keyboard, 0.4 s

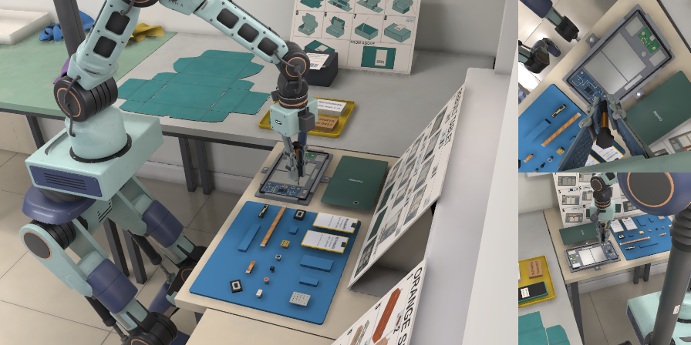R 28 798 1153, 0 100 -1, 75 0 66, 11. Base. Camera 1642, -4 57 82, 100 8 0

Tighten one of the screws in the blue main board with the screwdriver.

> d2 f2 e46 x5
